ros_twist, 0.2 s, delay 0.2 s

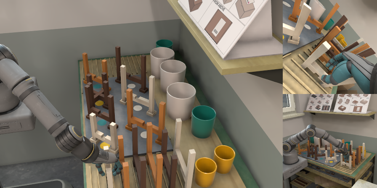R 437 -382 90, 0 0 -100, 100 -1 0, 25, tips 13 20 105, 20 58 106, 6 58 105. Base. Camera 412 -1085 929, 16 79 -59, 98 -20 -1

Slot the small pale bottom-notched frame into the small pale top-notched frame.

twist: {linear: {x: 0.000, y: -0.001, z: -0.026}, angular: {x: 0.00, y: 0.00, z: 0.00}}
gripper: {position: 0.024}
thumb: {thumb_x: 0.000, thumb_y: 0.000, thumb_z: 0.000}
index: {index_x: 0.000, index_y: 0.000, index_z: 0.000}
middle: {middle_x: 0.000, middle_y: 0.000, middle_z: 0.000}
cmd_vel: {linear: {x: 0.000, y: 0.000}, angular: {z: 0.00}}
